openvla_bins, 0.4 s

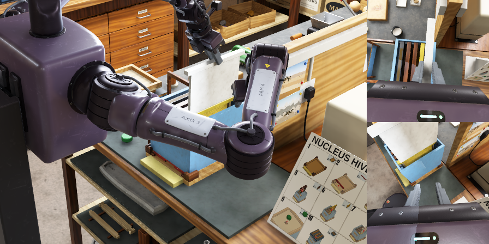R 172 -55 1555, -13 30 94, 98 -8 17, 35. L 97 -192 1707, 36 55 75, 66 41 -62, 18. Base. Camera 1148, 2 -85 -53

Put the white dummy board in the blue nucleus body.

127 127 129 128 128 128 81 131 130 124 128 128 128 0 128 128 128
